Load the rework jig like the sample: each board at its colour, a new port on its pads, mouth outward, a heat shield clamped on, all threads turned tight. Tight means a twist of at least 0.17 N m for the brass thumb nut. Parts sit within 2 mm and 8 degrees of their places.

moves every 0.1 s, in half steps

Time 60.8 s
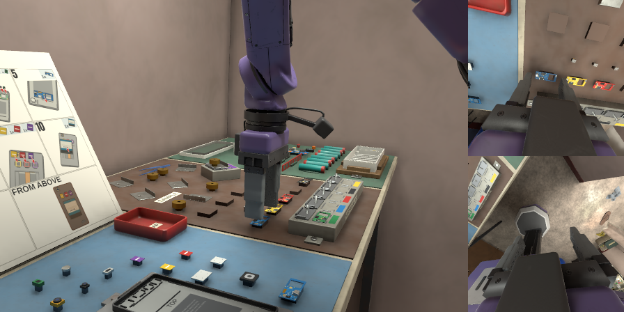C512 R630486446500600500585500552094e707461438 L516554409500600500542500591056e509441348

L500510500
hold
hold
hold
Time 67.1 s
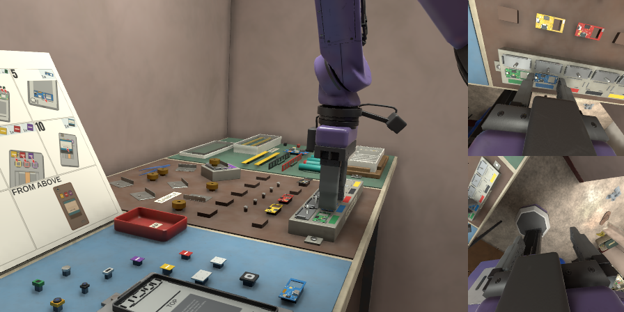C512 R630486446500600500585500552094e707461438 L545552417500600500543500590048e525437362

L487466518
L471472541500498500500e482512500
L453482571e477532521
L437492592500498500508e473546536
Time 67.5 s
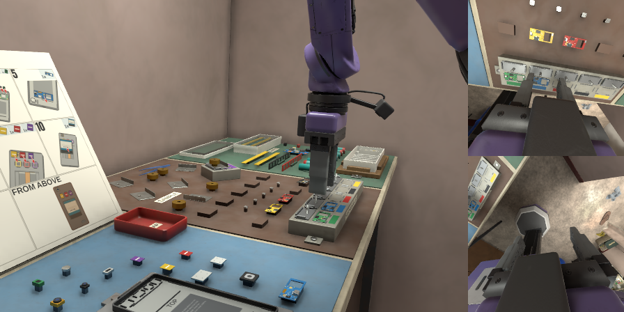C512 R630486446500600500585500552094e707461438 L541547424500600500542500591048e523438361

L429498603e479554547
L437512592e484556548
L451528572
L469540545
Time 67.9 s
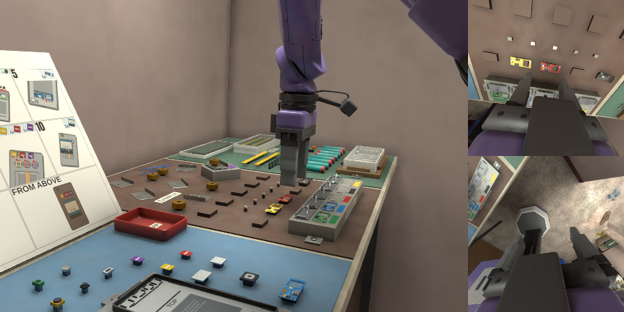C512 R630486447500600500585500552094e707461438 L531549438500600499542500591056e520447368

L483544524
L494538510
L497528504
L500516500
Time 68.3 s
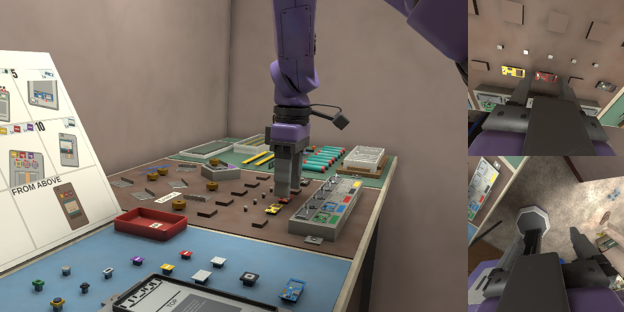C512 R630486446500600500585500552094e707461438 L530555440500600500542500591056e520451372

L500508500
hold
hold
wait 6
L500506500
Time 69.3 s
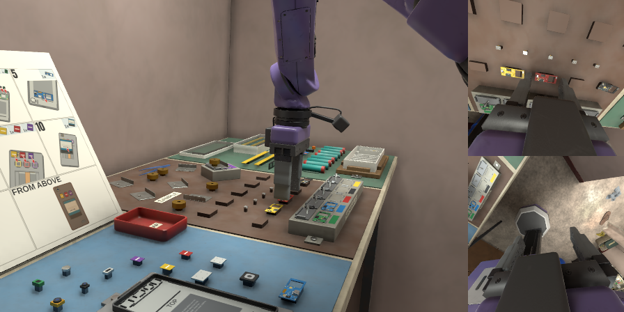C512 R630486446500600500585500552094e707461438 L530556440500600500542500591056e520451373

L500510500
L499512498
L499510498
hold
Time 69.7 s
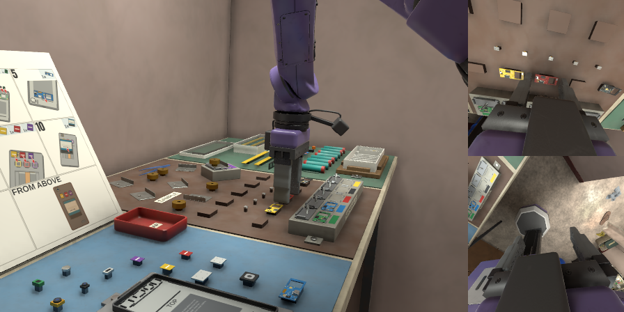C512 R630486446500600500585500552094e707461438 L530557440500600500542500591056e520452373

L500504500
hold
L500502500500500500485
L500500500
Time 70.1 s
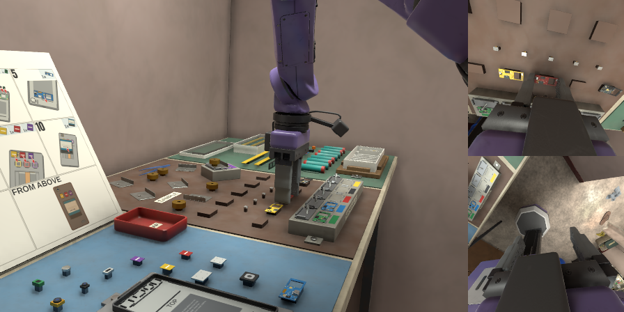C512 R630486446500600500585500552094e707461438 L530558440500600500542500591045e520452373

hold
hold
L500500500500500500496
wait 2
L500488500
L502476499
L504456498
L511444495e500472478
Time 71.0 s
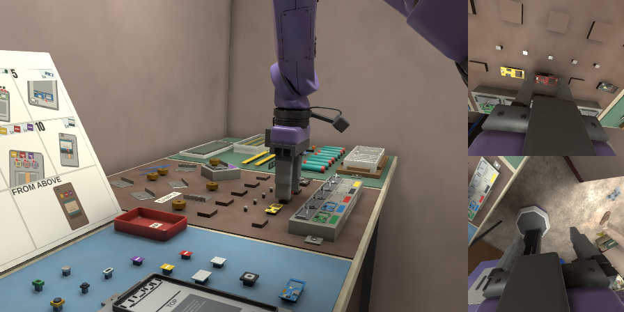C512 R630486447500600500585500552094e707461438 L530555440500600500542500591045e520451372

L527444487
L551458477
L579476465
L596490456
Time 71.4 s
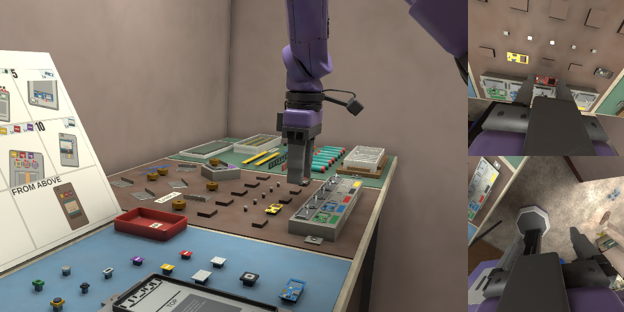C512 R629486446500600500585500552094e707461438 L536548437500600500542500591045e522445369

L595502457
L579512462e532482502
L553520476
L529522486
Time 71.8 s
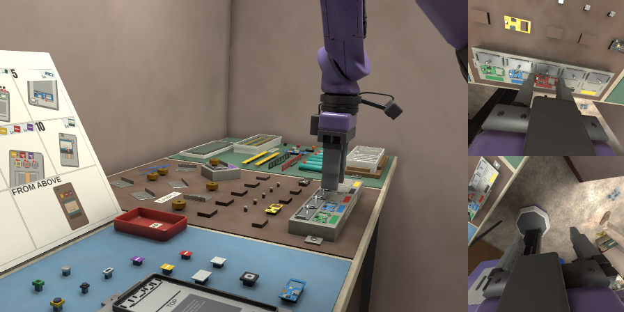C512 R630486446500600500585500552094e707461438 L550549431499600500541500591045e529441369

L513518494
L505514497
hold
L502504499
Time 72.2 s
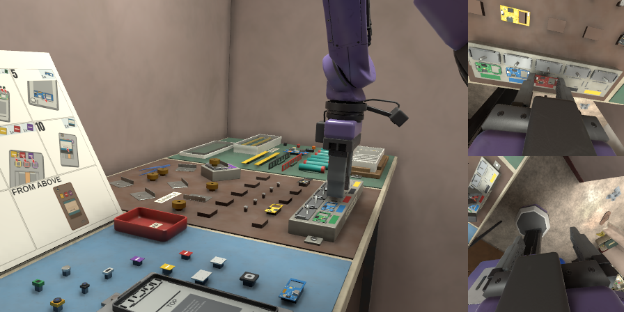C512 R630486446500600500585500552094e707461438 L551551430500600500542500591045e529442370

L500502500
hold
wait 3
L500504500
L500508500500498500500
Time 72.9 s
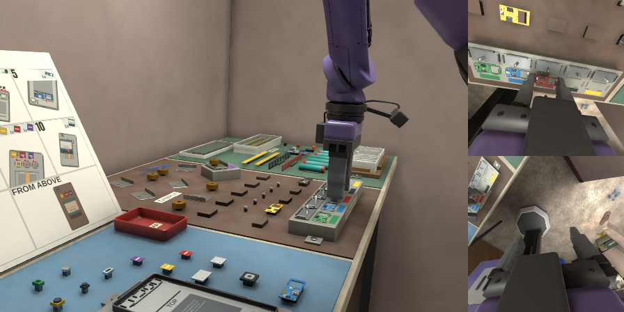C512 R630486446500600500585500552094e707461438 L551551430500600500542500591045e529442370

L500510500
L500510500
hold
hold
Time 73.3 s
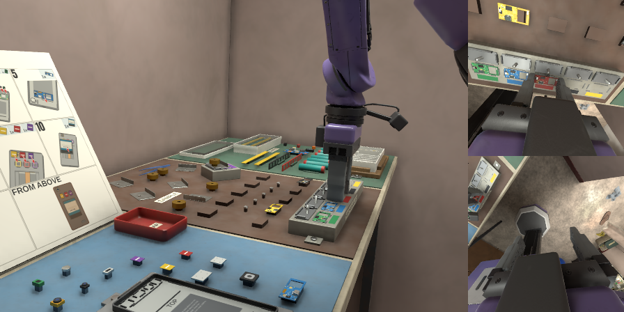C512 R630486446500600500585500552094e707461438 L551553430500600500541500591045e530442371

hold
hold
L500502500500500500510
L500502500500500500503
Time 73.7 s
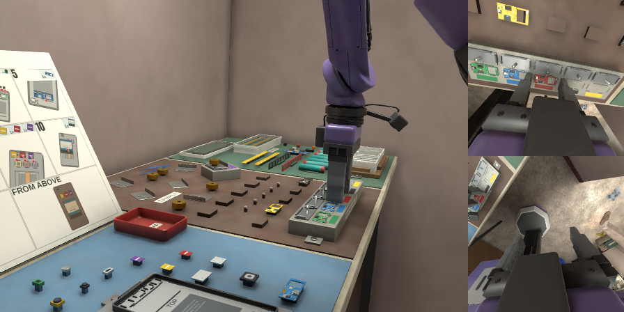C512 R630486446500600500585500552094e707461438 L551553430500600500541500591055e530442371

L499500498
L499498498
L499490498
L499478498
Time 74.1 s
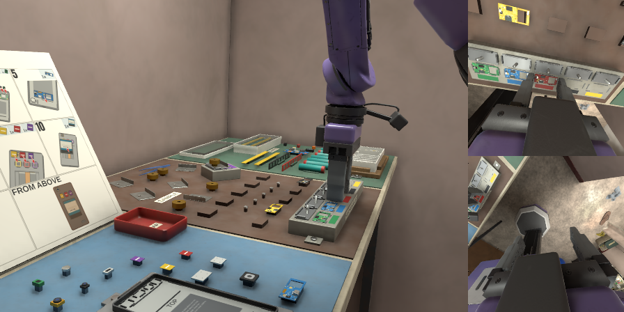C512 R630486447500600500585500552094e707461438 L551553430500600500541500591048e530442371

L498468510500502500500
L496466524500504500500
L492472555500506500500
L485484590499510498500e496544540
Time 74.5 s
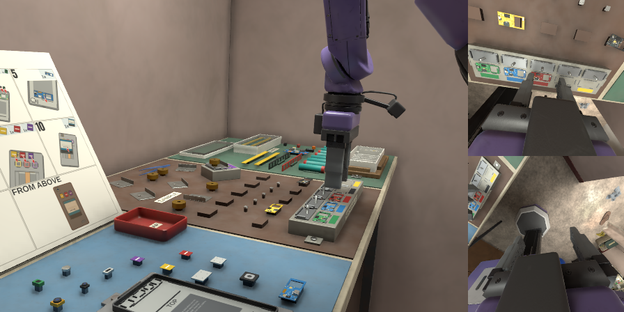C512 R630486446500600500585500552094e707461438 L551547435500600500543500590048e530442370

L478494621500512500508e499570561
L476500640500514500500
L474502645500516500500
L475500642502514499500
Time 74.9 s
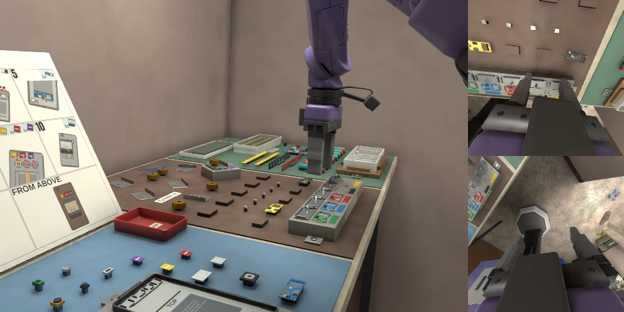C512 R630486447500600500585500552094e707461438 L547547456500600499550501587056e531454381

L479508623502512499500
L485524595
L491538563503506501500
L495546534
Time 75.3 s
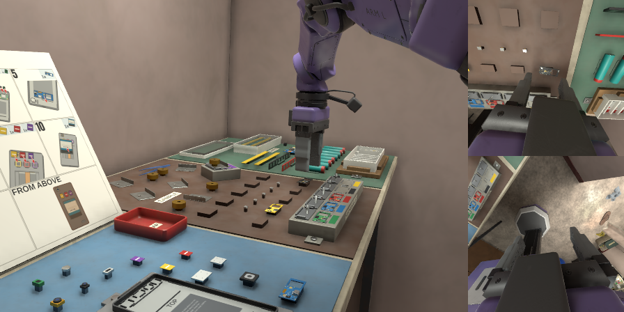C512 R630486447500600500585500552094e707461438 L544551471501600499553501584056e537471391

L498540514
L500530504
L499518503
hold
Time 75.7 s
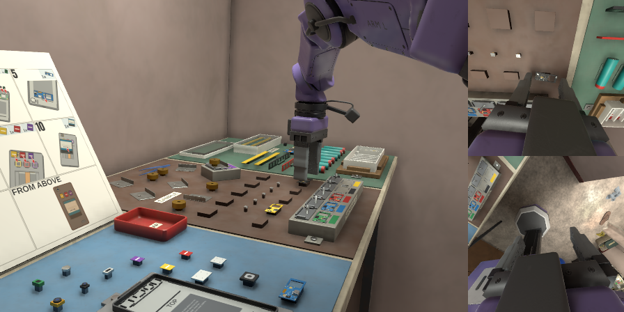C512 R630486446500600500585500552094e707461438 L544555472500600500554500584056e538475392

hold
L500502500
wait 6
L500504500
L499508498500502500500
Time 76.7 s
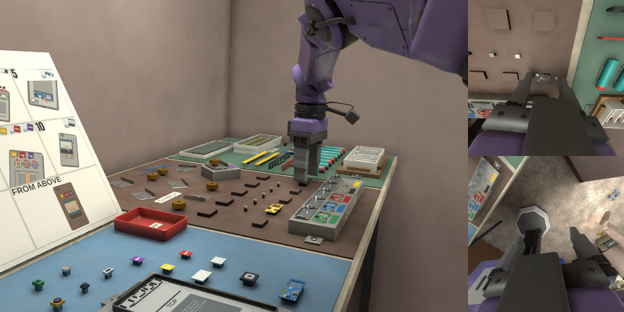C512 R630486446500600500585500552094e707461438 L544556472500600500554500584056e538476392

L499512498
L499510498500504500500
hold
L500504500
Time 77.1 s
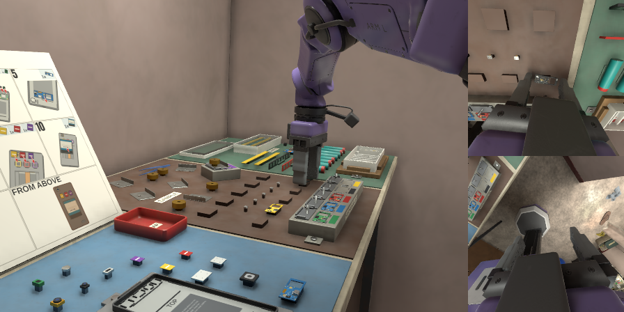C512 R630486446500600500585500552094e707461438 L544558472500600500555500583056e538477392

hold
hold
hold
L500500500500500500485
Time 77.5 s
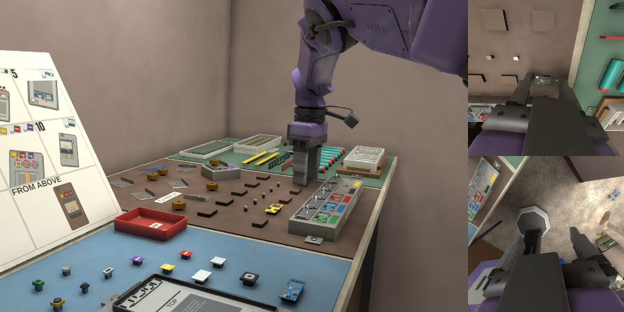C512 R630486446500600500585500552094e707461438 L544558472500600500556500583056e538477392

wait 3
L500500500500500500496
hold
hold
L502486499
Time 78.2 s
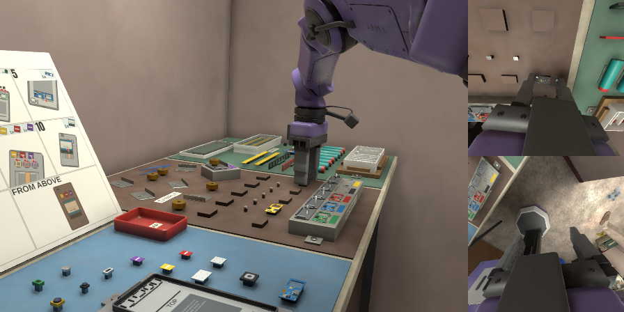C512 R630486446500600500585500552094e707461438 L544558472500600500556500583045e538477392

L501472497500498500500
L504450494500496500500
L506438486500492500500e487454487
L518446460500490500500
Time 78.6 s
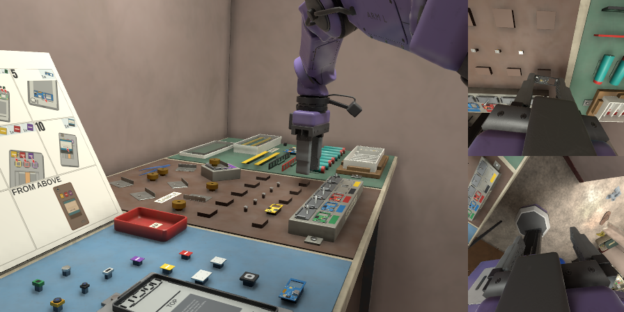C512 R630486447500600500585500552094e707461438 L545551471500600500553500585045e538472391

L530462431500486500500
L545480399499484498500
L553490379499482498500
L553500379497484499500e492408444
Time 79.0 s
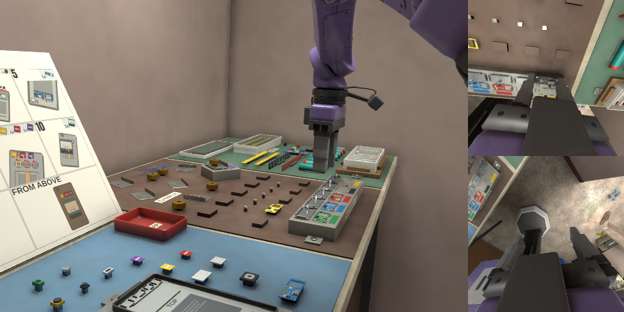C512 R630486446500600500585500552094e707461438 L552547456500600501546499589045e534457384

L548506391497486499500e497430454
L534518420
L522524451
L510524475
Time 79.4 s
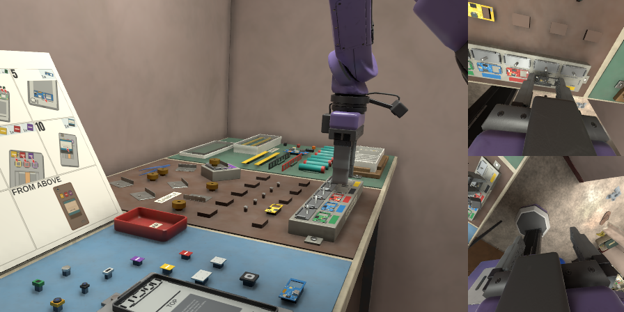C512 R630486446500600500585500552094e707461438 L557549444500600500542500591045e534448378

L504518491
hold
L500506500
L500504500
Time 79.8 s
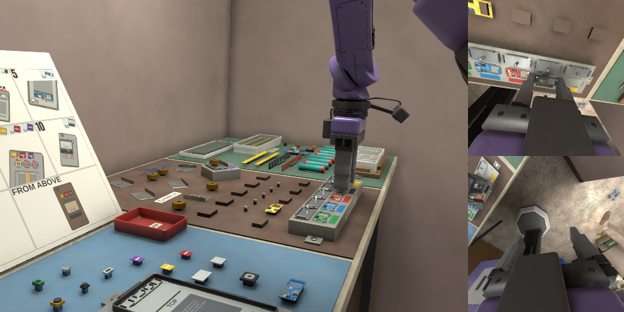C512 R630486446500600500585500552094e707461438 L557551443500600500542500591045e534448378

hold
hold
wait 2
L500504500
L500508500
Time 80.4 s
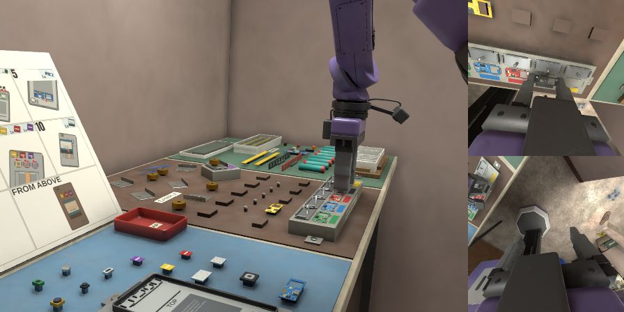C512 R630486446500600500585500552094e707461438 L557552443500600500542500591045e534448379

L500510500
L500508500
hold
hold
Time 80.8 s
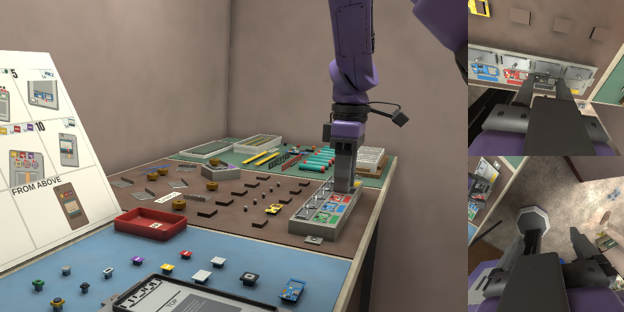C512 R630486446500600500585500552094e707461438 L557553443500600500542500591045e534449379

hold
L500502500500500500510
L500500500500500500503
hold
L500498500
L500494500
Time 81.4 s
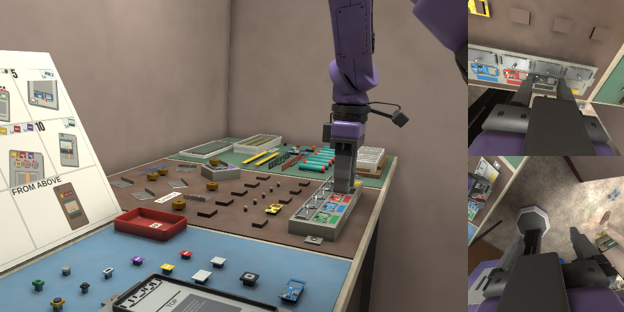C512 R630486446500600500585500552094e707461438 L557553443500600500542500591048e535449379

L499484498
L498472496
L487466491
L471468483
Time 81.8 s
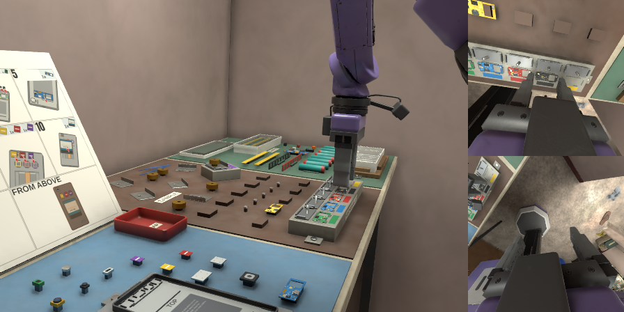C512 R630486446500600500585500552094e707461438 L557550443500600500542500591048e534447378

L441478467e460480460
L411488453500500500508e443480448
L389494440e428482438
L376498432e427484431
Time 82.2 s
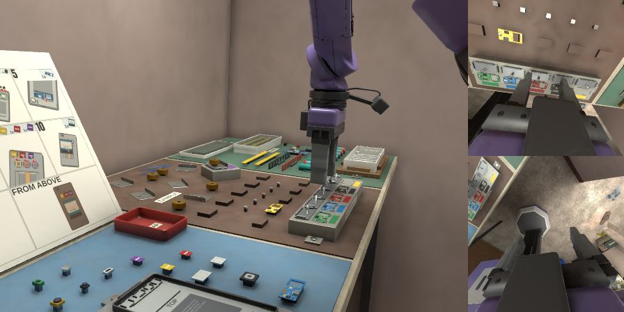C512 R630486447500600500585500552094e707461438 L543547435500600500542500591056e527444370

L378500431e429490430
L387504436e438496435
L412520450e453504456
L437536464e467512479
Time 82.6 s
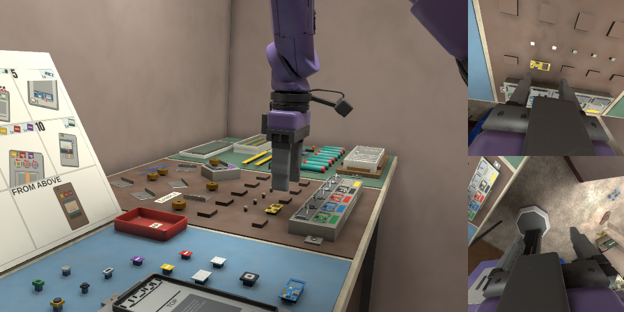C512 R630486446500600500585500552094e707461438 L526548426501600500542499591056e516443360

L465544480e480518501
L484542490e489518510
L494532496
L499520498
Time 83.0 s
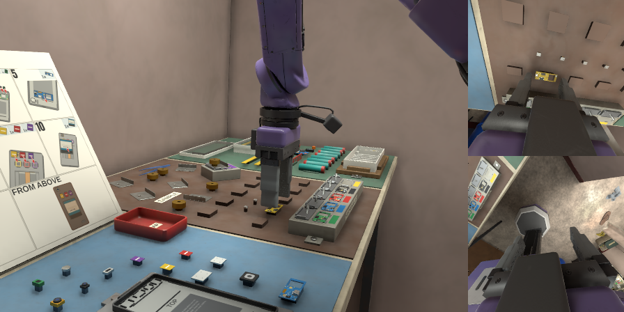C512 R630486447500600500585500552094e707461438 L523555424500600500542500591056e513445361

L500510500
hold
L500504500
hold
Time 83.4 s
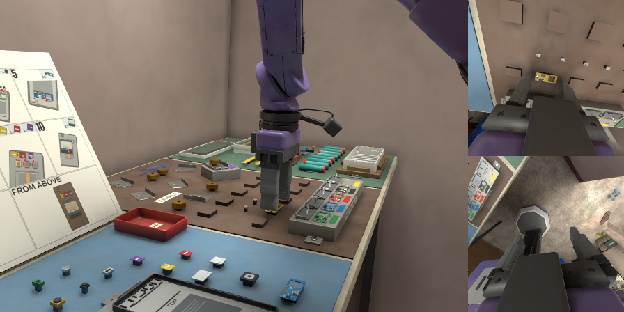C512 R630486446500600500585500552094e707461438 L523556424500600500542500591056e513446361

hold
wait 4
L500504500
L502508499
L502512499
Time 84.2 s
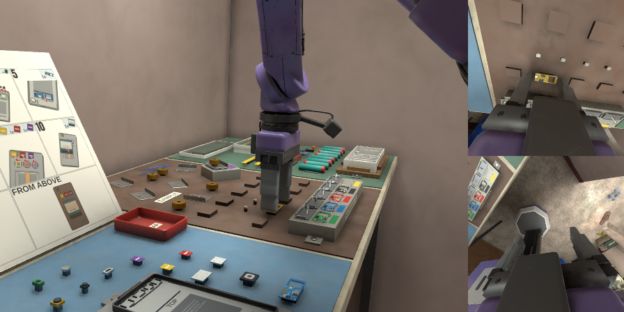C512 R630486446500600500585500552094e707461438 L523556424500600500542500591056e513446362

L502510499
L500508500
hold
hold
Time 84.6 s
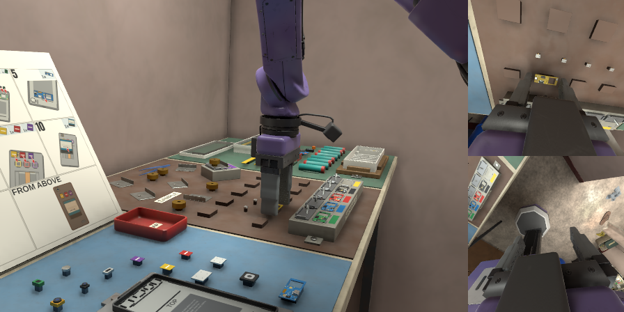C512 R630486446500600500585500552094e707461438 L523558424500600500542500591056e513447362

hold
L500500500500500500485
hold
hold
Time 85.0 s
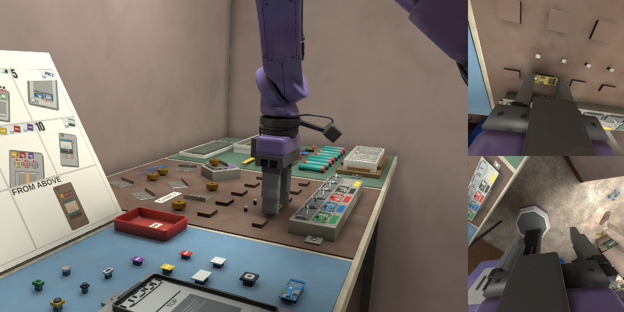C512 R630486446500600500585500552094e707461438 L523558424500600500542500591045e513447362

hold
L500500500500500500496
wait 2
L500488500
L500472500
L504452503
L511440508
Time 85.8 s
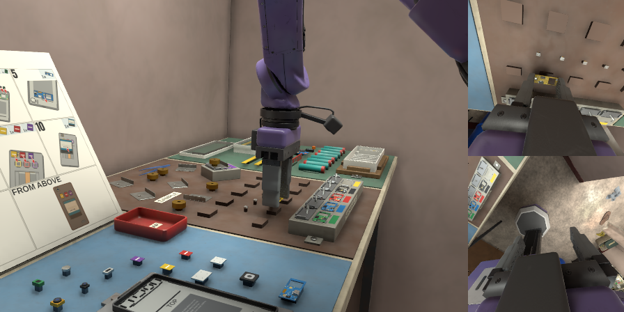C512 R630486446500600500585500552094e707461438 L523553424500600500542500591045e514445361

L531446522e517482498
L554460540e529492521
L578480561e543504550
L598490578e557514568
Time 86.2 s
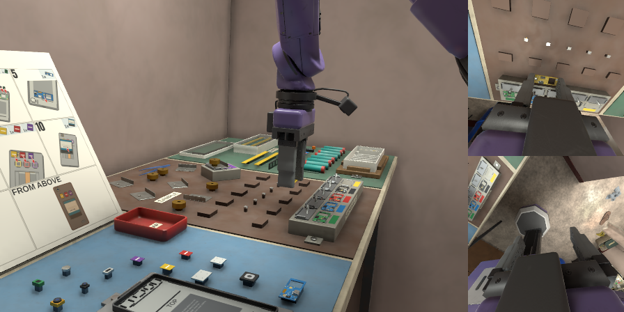C512 R630486446500600500585500552094e707461438 L531547431500600500542500591045e518443363

L609498588e566522577
L615500590e570530577
L615500590e574536575
L613502586e575542570
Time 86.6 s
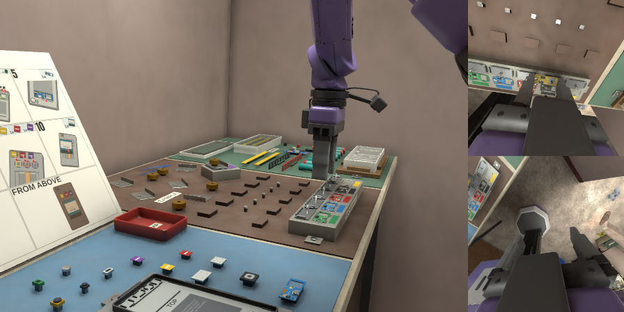C512 R630486446500600500585500552094e707461438 L549547445500600499542501591045e529447375

L600504579e569544562
L585510567e559544551
L559516546
L536522527
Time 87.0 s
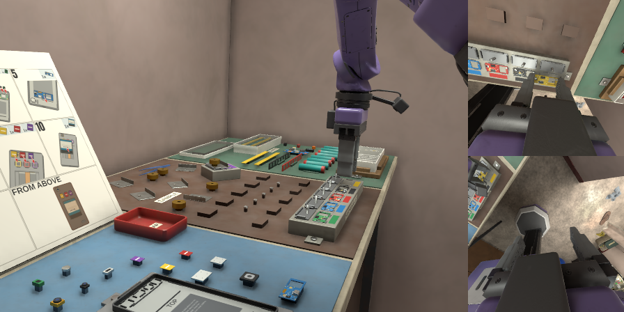C512 R630486447500600500585500552094e707461438 L562549455500600499542501591045e539454384

L515520512
L504516504
L501510502
hold
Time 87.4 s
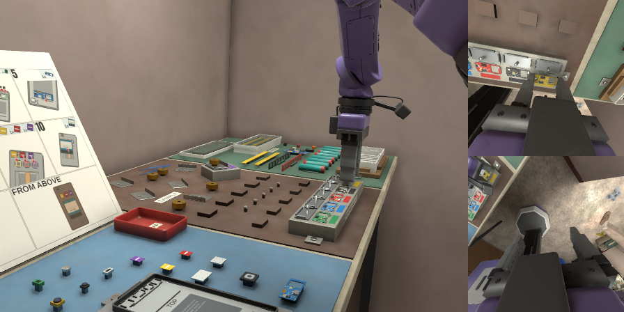C512 R630486446500600500585500552094e707461438 L563551456500600500542500591045e541456386

hold
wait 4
L500506500
L500510500
L500512500
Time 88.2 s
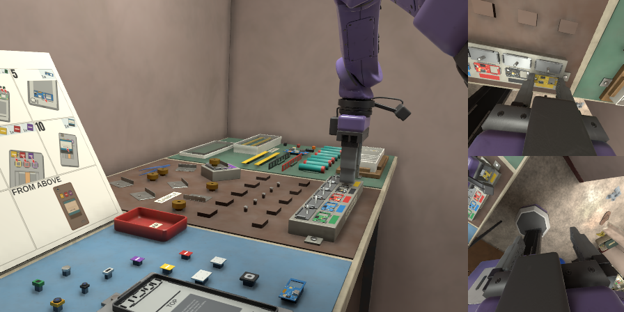C512 R630486446500600500585500552094e707461438 L563552456500600500542500591045e541457386

L500508500
L500506500
hold
hold
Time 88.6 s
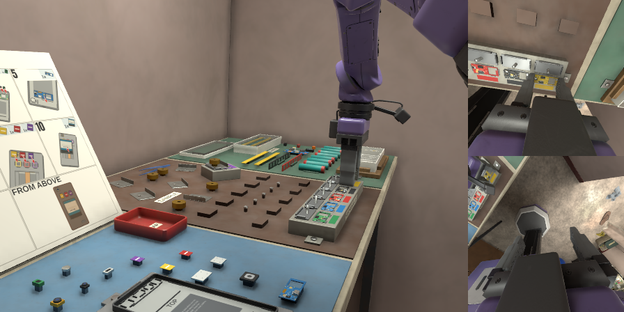C512 R630486446500600500585500552094e707461438 L563553456500600500542500591045e541458387

hold
L500500500500500500510
L500500500500500500503
L499500498
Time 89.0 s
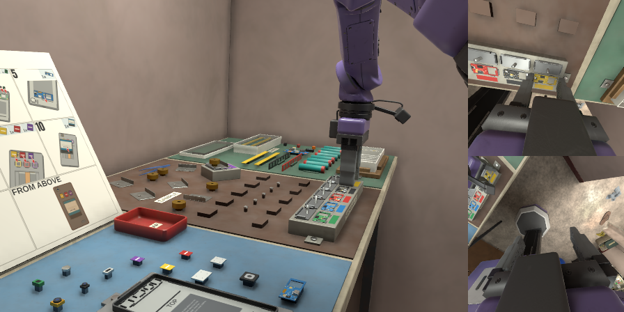C512 R630486447500600500585500552094e707461438 L564553456500600500542500591048e541458387

L499498498
L499490498
L500478500
L494468496
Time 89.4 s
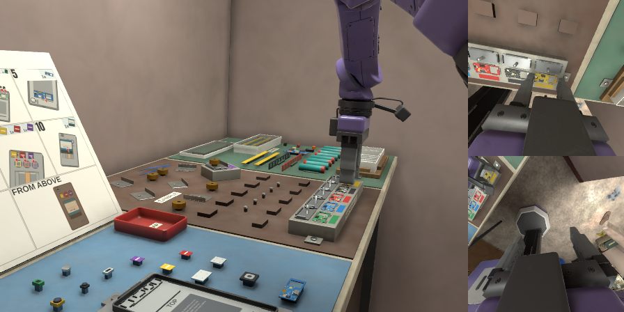C512 R630486447500600500585500552094e707461438 L563551456500600500542500591048e541457386

L483466488
L458472474
L428482455e447466462
L401492440500500500471e430466450
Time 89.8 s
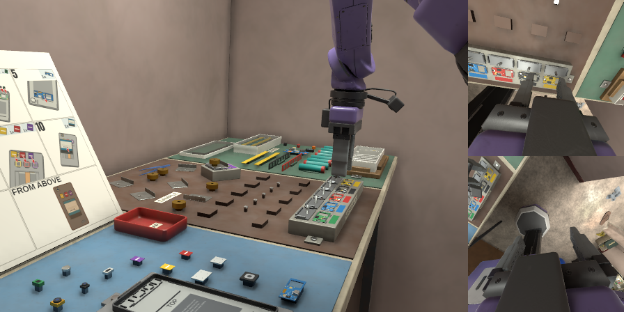C512 R630486447500600500585500552094e707461438 L556547452500600500542500591048e537452382

L384496431e420466439
L377498425e420470435
L374500423e422476430
L374500423e425482426
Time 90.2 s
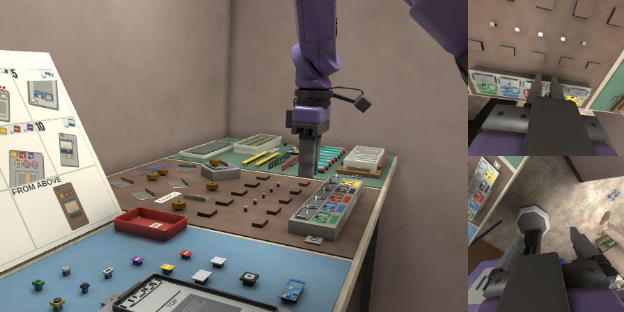C512 R630486446500600500585500552094e707461438 L537547441500600500542499591019e524447372

L373500421498502501500e428488424
L376500423e433492424
L384502429e440496430
L402512439
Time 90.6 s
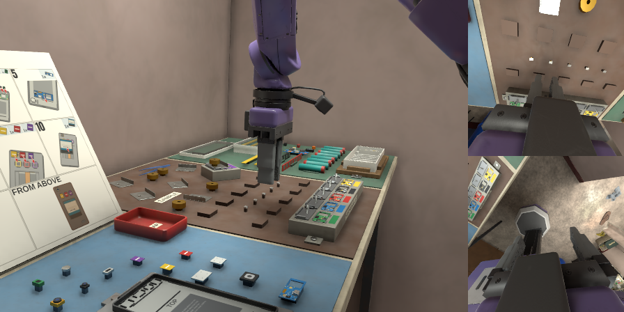C512 R630486446500600500585500552094e707462438 L517547429500600500543500590019e513446360

L428526455
L454538472
L477542485
L488536495
